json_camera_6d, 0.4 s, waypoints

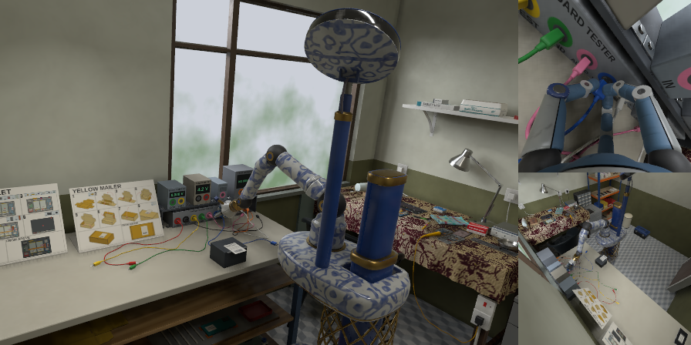R -216 223 2081, -58 32 75, 65 -37 66, 9, tips 0 -18 145, 4 2 139, -10 11 144. Base. Camera 818, 9 -96 -26
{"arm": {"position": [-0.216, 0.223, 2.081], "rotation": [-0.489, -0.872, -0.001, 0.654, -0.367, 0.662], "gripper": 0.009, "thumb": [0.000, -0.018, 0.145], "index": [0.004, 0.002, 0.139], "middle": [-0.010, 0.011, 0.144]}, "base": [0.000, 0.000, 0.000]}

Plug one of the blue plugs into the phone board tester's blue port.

{"arm": {"position": [-0.219, 0.221, 2.085], "rotation": [-0.493, -0.869, -0.026, 0.627, -0.377, 0.682], "gripper": 0.000, "thumb": [0.000, -0.001, 0.137], "index": [-0.004, -0.002, 0.134], "middle": [0.007, -0.004, 0.132]}, "base": [0.000, 0.000, 0.000]}
